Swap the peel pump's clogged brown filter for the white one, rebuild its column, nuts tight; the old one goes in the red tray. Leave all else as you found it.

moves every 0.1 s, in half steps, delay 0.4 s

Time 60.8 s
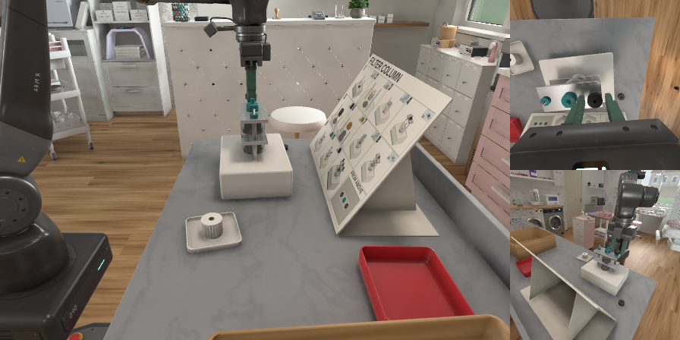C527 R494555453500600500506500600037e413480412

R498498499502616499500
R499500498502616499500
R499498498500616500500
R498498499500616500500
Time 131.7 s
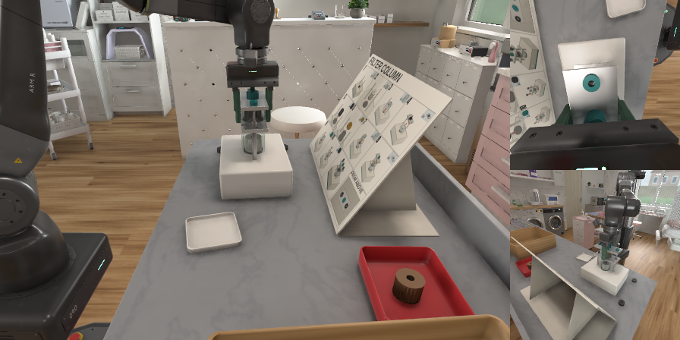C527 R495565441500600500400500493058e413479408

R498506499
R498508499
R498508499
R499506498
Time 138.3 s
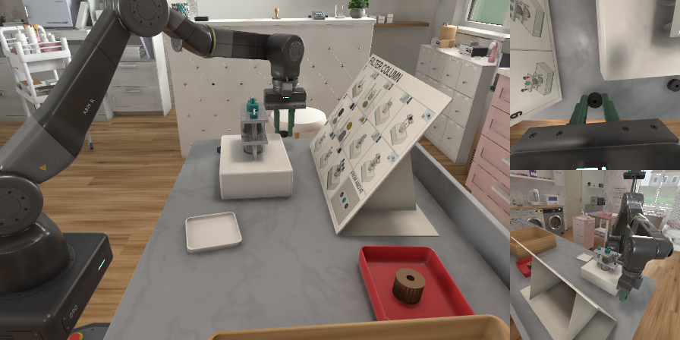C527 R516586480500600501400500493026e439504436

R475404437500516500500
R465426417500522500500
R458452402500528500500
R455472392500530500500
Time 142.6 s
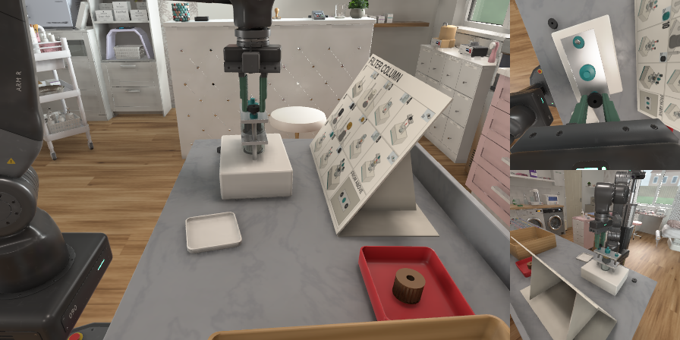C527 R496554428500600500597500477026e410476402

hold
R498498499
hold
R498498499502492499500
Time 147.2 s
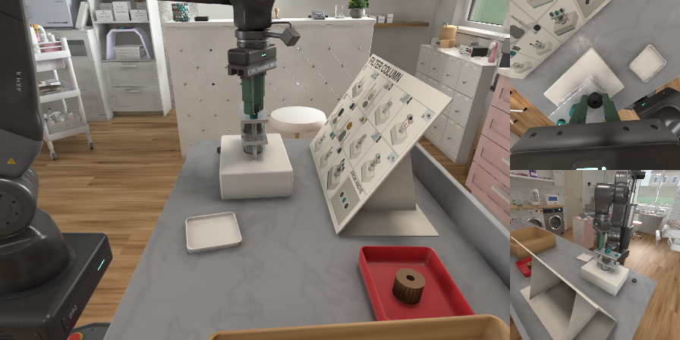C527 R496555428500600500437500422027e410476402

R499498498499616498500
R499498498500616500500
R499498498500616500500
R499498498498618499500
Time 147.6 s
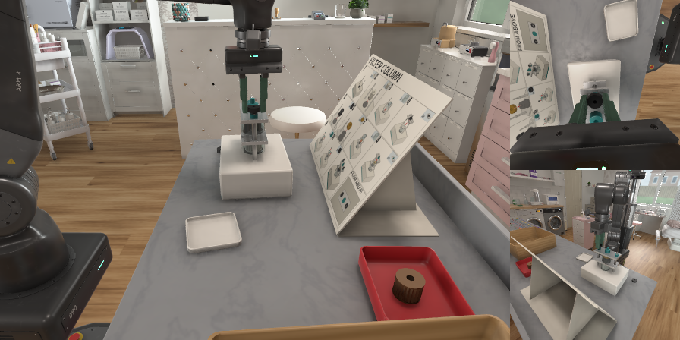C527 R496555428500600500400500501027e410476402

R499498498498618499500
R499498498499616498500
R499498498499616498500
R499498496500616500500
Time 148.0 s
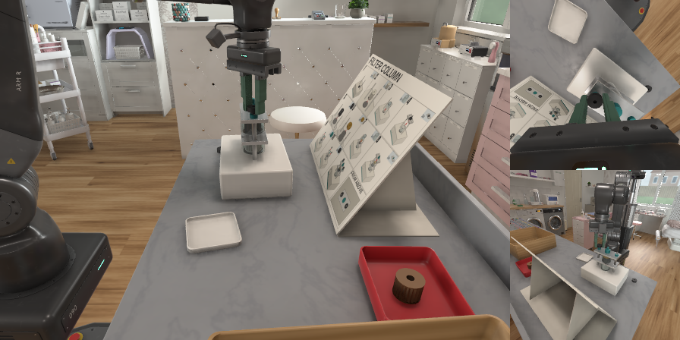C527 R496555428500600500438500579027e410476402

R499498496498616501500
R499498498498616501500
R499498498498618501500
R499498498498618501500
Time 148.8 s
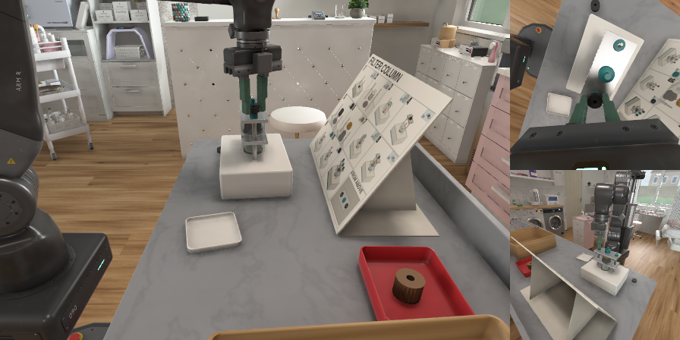C527 R496555428500600500595500532027e410476402

R499498498500608500510
R499498498500568500500
hold
hold
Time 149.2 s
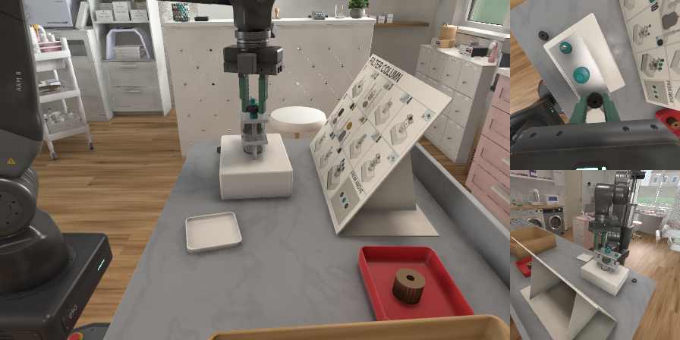C527 R496555428500600500590500456027e410476402

R499498498500500500500
R498500499
hold
hold
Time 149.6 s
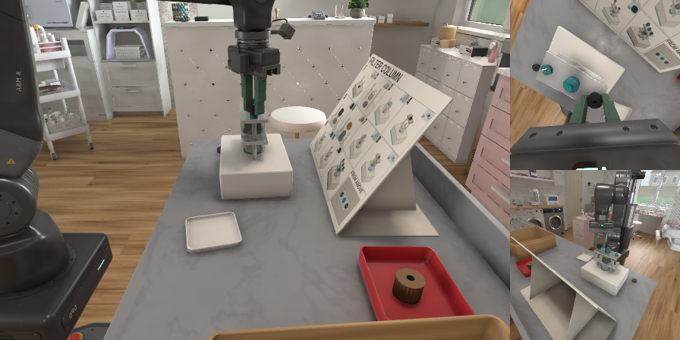C527 R496555428500600500565500424035e410476402

hold
R498498499500450500500
R498498499500400500500
R498498499500384500500
R498498499500384500500
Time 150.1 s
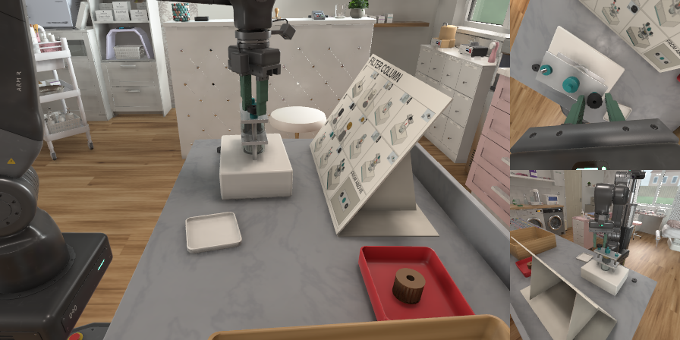C527 R496555428500600500565500424037e410476402

R498500499500384500500
R499500498500384500500
R499498498500384500500
R499498498500384500500
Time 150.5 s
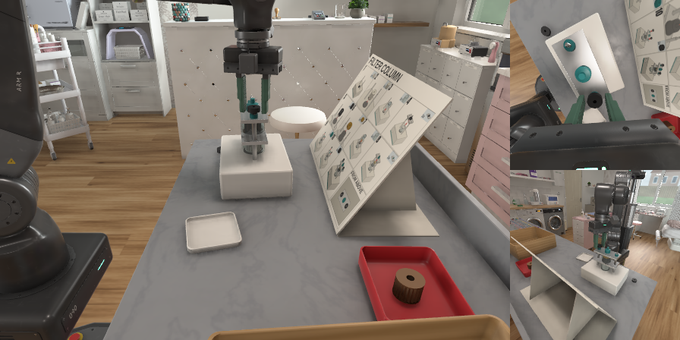C527 R496555428500600500599500485037e410476402

R498498499500382500500
R498498499501382502500
R498498499501384502500
R499500498500384500500
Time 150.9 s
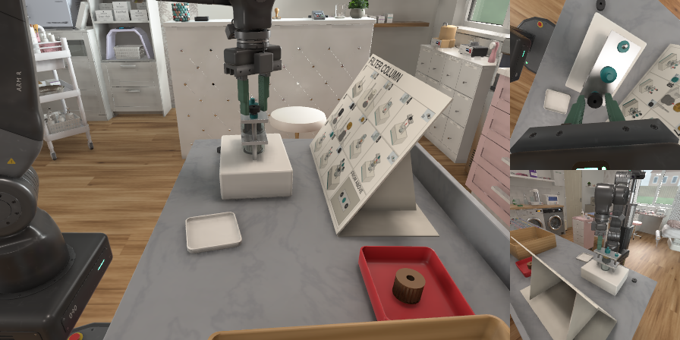C527 R496555428500600500574500567037e410476402

R498500499500384500500
R498498499500384500500
R498498499500384500500
R498498499500384500500
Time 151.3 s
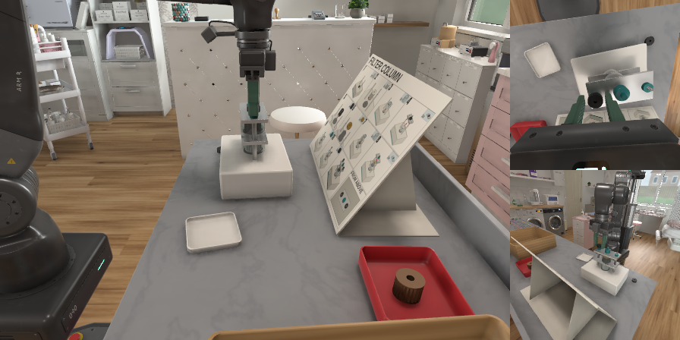C527 R496555428500600500493500600037e410476402

R500498500500382500500
R500498500500382500500
R498500499500384500500
R498500499500384500500
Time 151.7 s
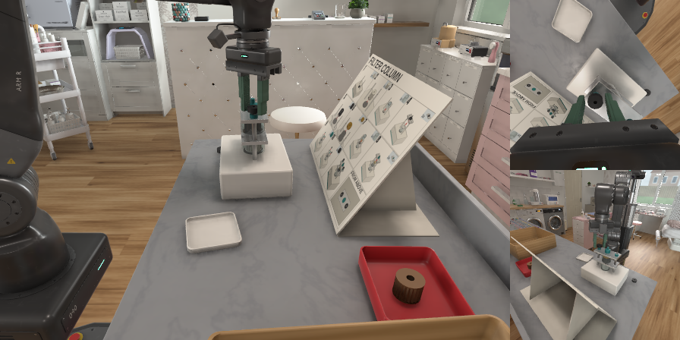C527 R496555428500600500418500557037e410476402

R498498499500384500500
R499498498500384500500
R498498499500384500500
R498498499500384500500
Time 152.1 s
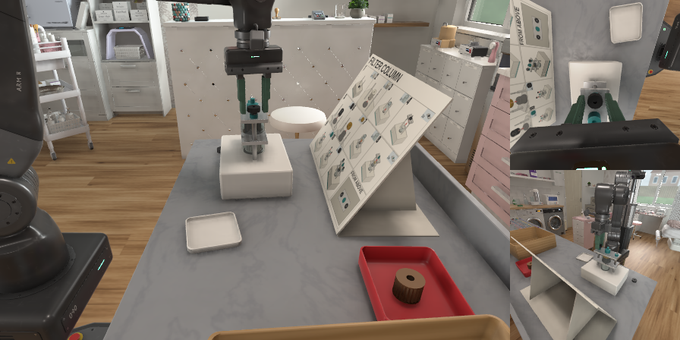C527 R496555428500600500404500471037e410476402

R498498499500384500500
R499498498501392502463
R499500498501432502500
hold
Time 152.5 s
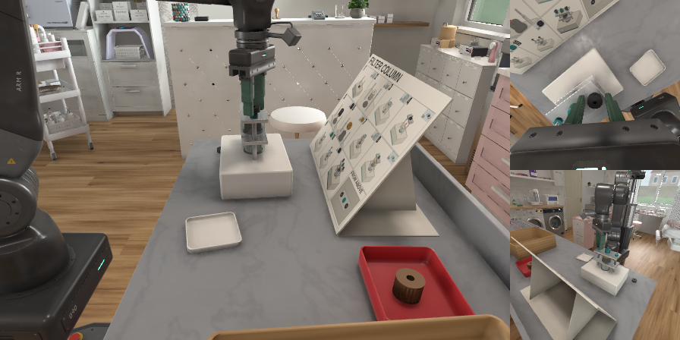C527 R496555428500600500462500407037e410476402

hold
R498498499
hold
hold
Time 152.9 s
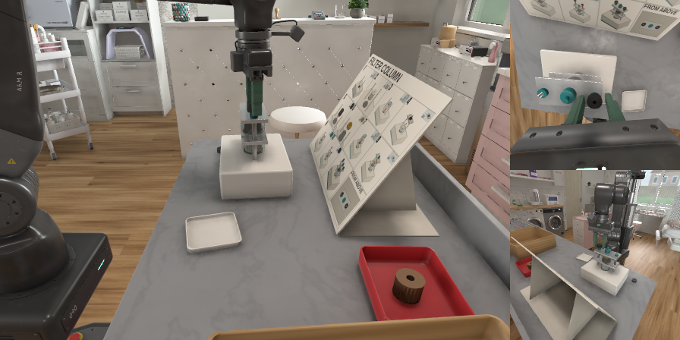C527 R496555428499600500525500403027e410476402

hold
R497498497499550498500
R497498497499598498500
R497498497500614500500
R498498499500618500500
R498498499499618498500
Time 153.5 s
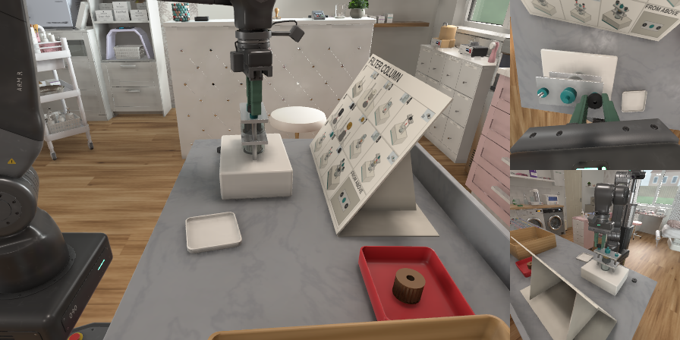C527 R496555428499600500525500403025e410476402

R498498499499618498500
R498498499500616500500
R498498499500616500500
R498498499499616498500
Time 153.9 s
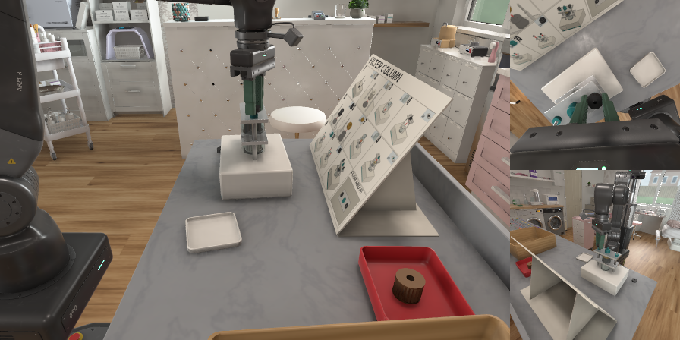C527 R496555428500600500446500416025e410476402

R499498498499616498500
R499498498500618500500
R499498498498618501500
R499498498498616501500
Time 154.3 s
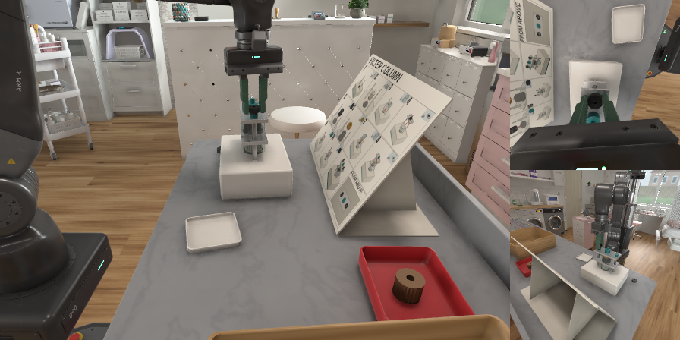C527 R496555428500600500401500490025e410476402

R499498498499616498500
R499498498498616499500
R499498498498616501500
R499498498498618501500
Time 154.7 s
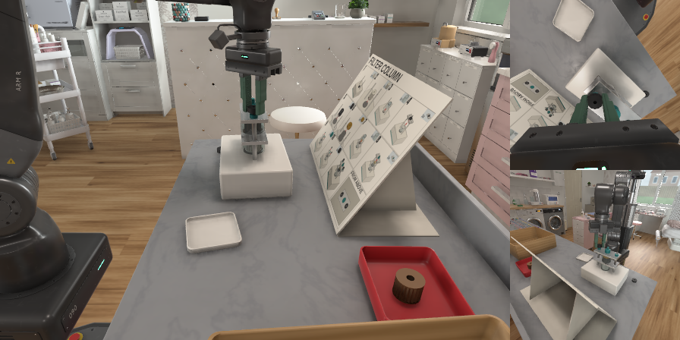C527 R496555428500600500430500571025e410476402

R499498498498618501500
R499498498498616501500
R499498496498616501500
R499498496498616501500
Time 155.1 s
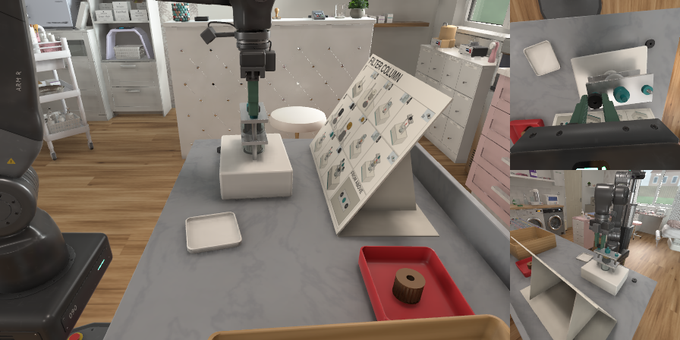C527 R496555428500600500512500599025e410476402

R499498496498616501500
R499498496498618501500
R499498496498618501500
R499498496500616500500
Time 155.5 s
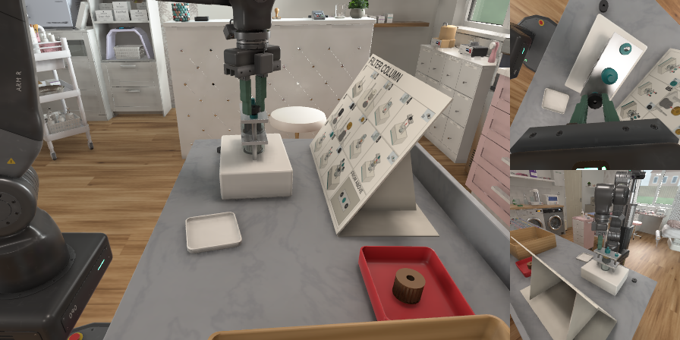C527 R496555429500600500585500553025e410476402

R499498496500608500512
R497498497500566500500
R497498497500522500500
hold
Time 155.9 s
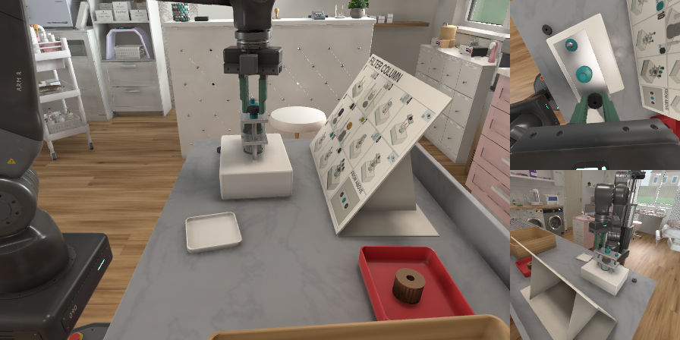C527 R496555429500600500590500456025e410476402

R498498499500500500500
hold
hold
hold
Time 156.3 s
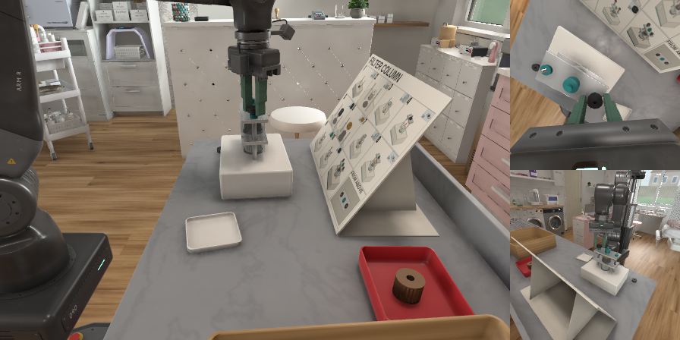C527 R496555428500600500565500424037e410476402

R499498498500450500500
R499498498500400500500
R498500499500384500500
R498500499500384500500
R498498499500384500500
R499498498500384500500
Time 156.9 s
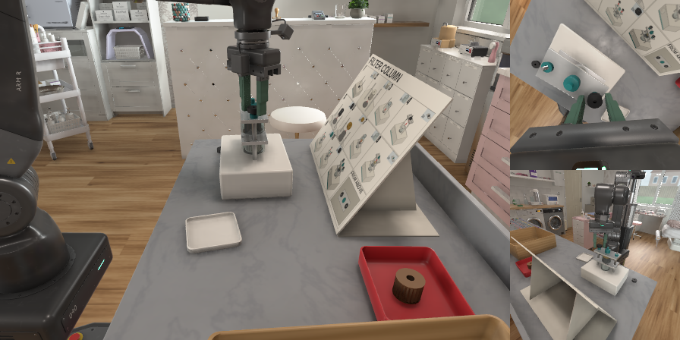C527 R496555428500600500576500435037e410476402

R498498499500384500500
R498498499500384500500
R498498499501382502500
R499500498501382502500
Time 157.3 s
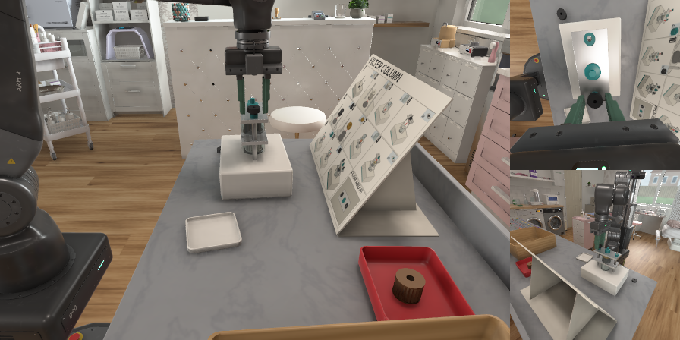C527 R496555428500600500598500518037e410476402

R499500498500384500500
R498498499500384500500
R498498499500384500500
R498498499500384500500
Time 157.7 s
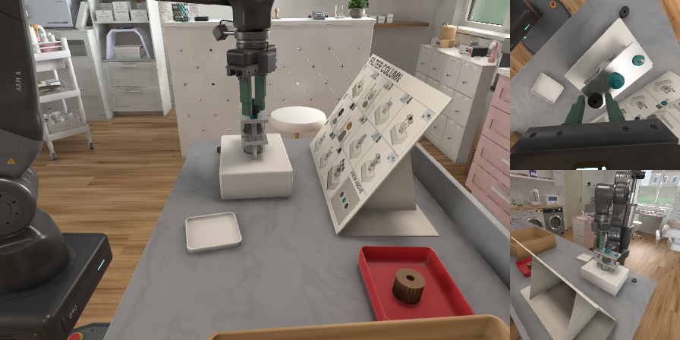C527 R496555428500600500547500588037e410476402

R498498499500384500500
R500498500500384500500
R500500500500384500500
R498500499500384500500
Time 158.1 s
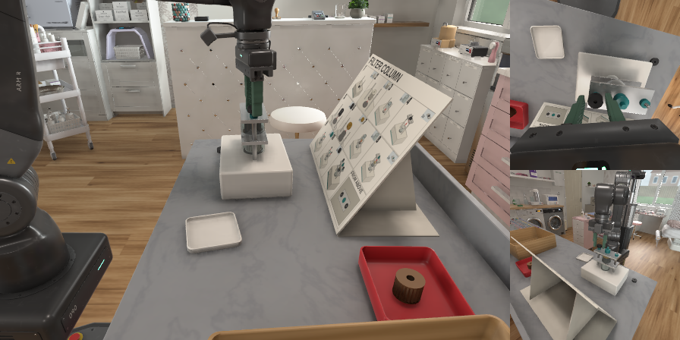C527 R496555428500600500461500592037e410476402

R498498499500382500500
R498498499500382500500
R498498499500384500500
R499498498500384500500
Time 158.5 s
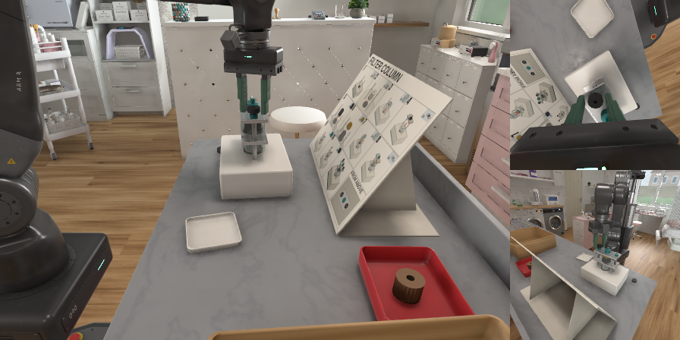C527 R496555428500600500404500527037e410476402

R499498498500384500500
R498500499500384500500
R498500499500384500500
R498498499500392500463
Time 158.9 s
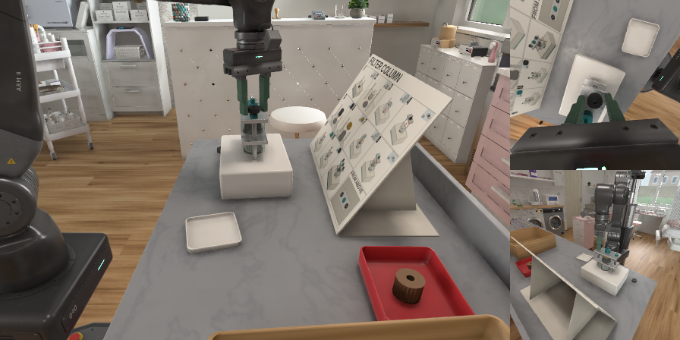C527 R496555428500600500419500441037e410476402

R498498499500432500500
hold
hold
hold
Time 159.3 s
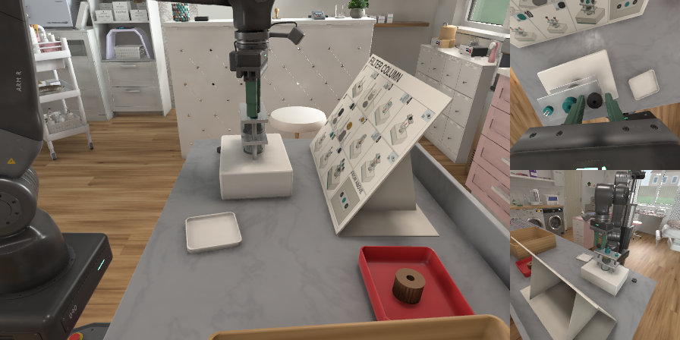C527 R496555428500600500495500400037e410476402

hold
R499498498500550500500
R499498498500600500500
R499498498500614500500
R499498498500616500500
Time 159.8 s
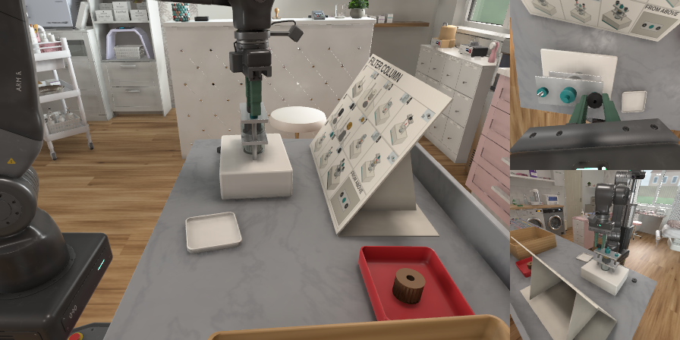C527 R496555428500600500525500403027e409476402

R499498498502618499500
R499498498501616498500
R499498496499616498500
R499498496499616498500
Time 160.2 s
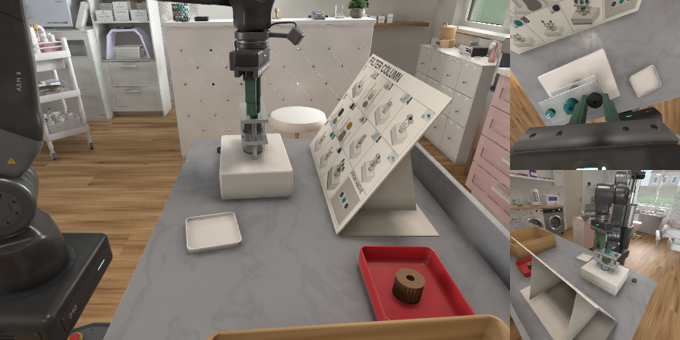C527 R496555428500600500466500406027e410476402

R499498496499616498500
R499498496499618498500
R499498496499618498500
R499498496499616498500
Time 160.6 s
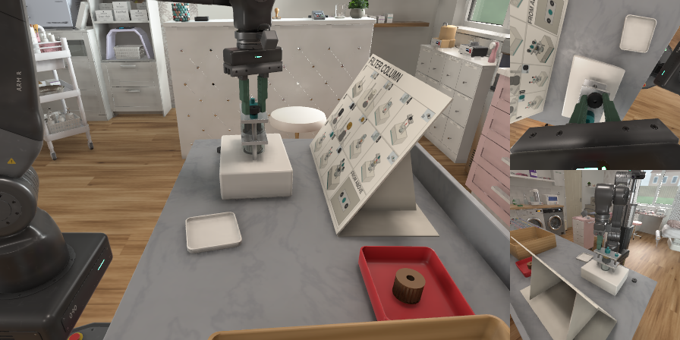C527 R496555429500600500405500468027e410476402

R499498496499616498500
R499498496498616499500
R497498497498616499500
R497498497498618499500
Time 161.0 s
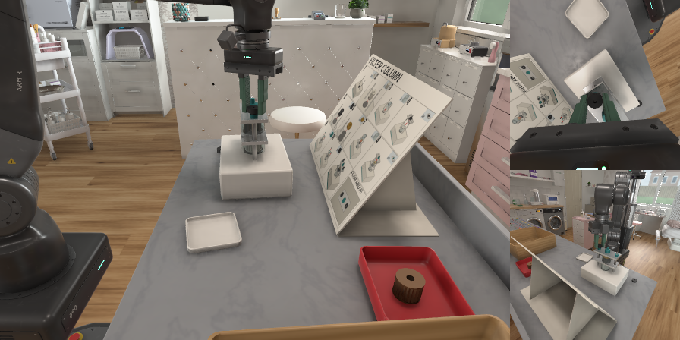C527 R496555428500600500416500554027e410476402

R497498497498618501500
R497498497498616501500
R497498497498616501500
R498498499498616501500
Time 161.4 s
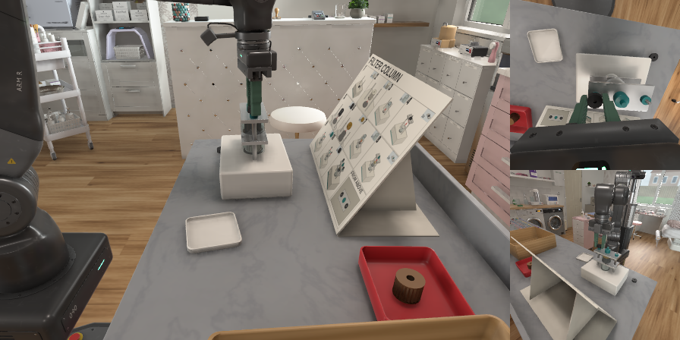C527 R496555428500600500489500599027e410476402

R498498499498616501500
R498498499498618501500
R498498499498618501500
R499498498500616500500
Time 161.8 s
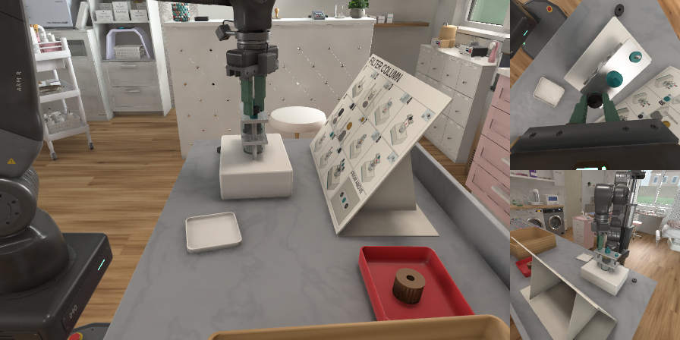C527 R496555428500600500579500562027e410476402

R499498498500616500500
R499498498500608500510
R499498498500568500500
hold
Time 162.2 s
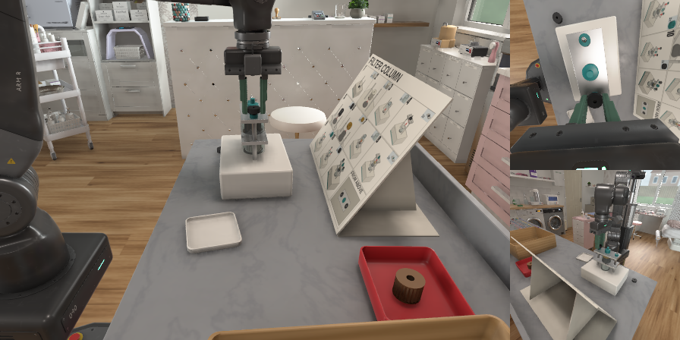C527 R496555428500600500599500488027e410476402

hold
hold
R498500499
hold
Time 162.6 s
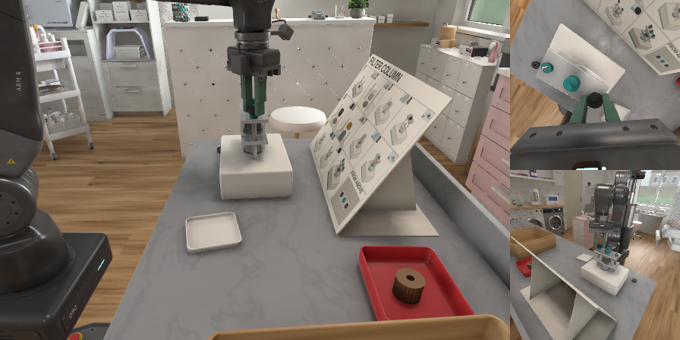C527 R496555428500600500566500425027e410476402

hold
hold
R498498499500450500500
R498498499500400500500
R498498499500386500500
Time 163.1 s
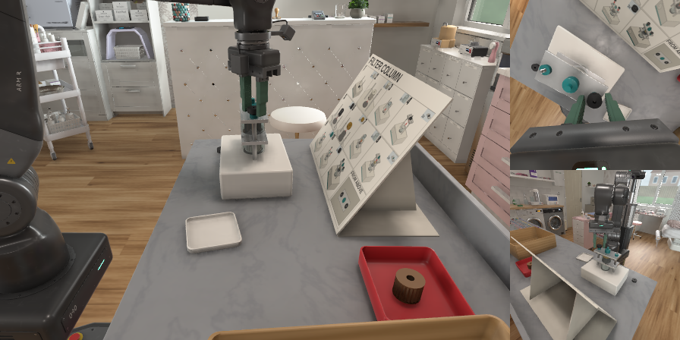C527 R496556428500600500565500424037e410476402

R499498498500384500500
R499500498500384500500
R498500499500384500500
R498498499500384500500
